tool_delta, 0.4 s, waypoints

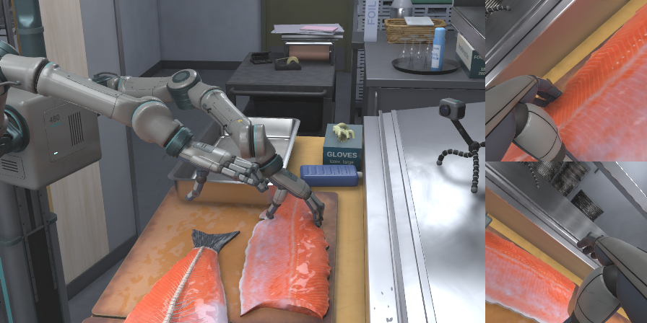R -41 531 1135, 23 97 -6, 94 -24 -24, 93, tips 15 -36 106, 21 129 101, 4 130 105, -13 130 101, -31 123 79. L 105 689 1322, -5 100 1, -99 -5 16, 93, tips 15 5 122, 20 -106 116, 4 -110 117, -13 -112 116, -28 -107 94. Camera 1626, -1 37 93, 100 2 0

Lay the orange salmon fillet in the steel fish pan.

R500501501501501499500t500500500i500500500m500500500r500501499l500500500 L501497503503500500482t501477501i500514504m500507503r500505503l500504503
